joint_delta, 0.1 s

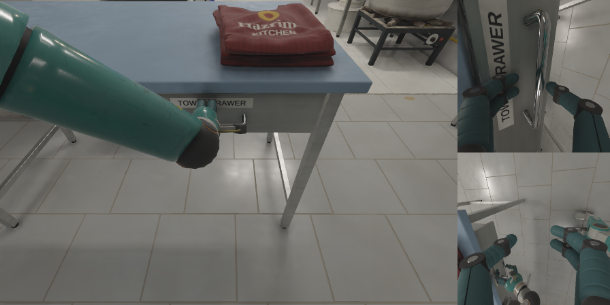R joints 64 86 -70 127 74 -66 -120, 384 -300 896, 21 4 -98, -98 -1 -21, 50, tips 0 -34 146, 12 33 147, -12 33 147. L joints 72 11 -115 53 6 -49 128, 626 48 701, 86 0 -51, -51 0 -86, 40, tips 0 27 146, 12 -30 147, -12 -30 147. Torso joints 488. Base. Head 0 46. Camera 188 0 1047, 70 0 -72, 0 -100 0

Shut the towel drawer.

R500498500497501500499499t500500500i500500500m500500500 L499498501489507511494508t500500500i500493502m500493502 B500500500
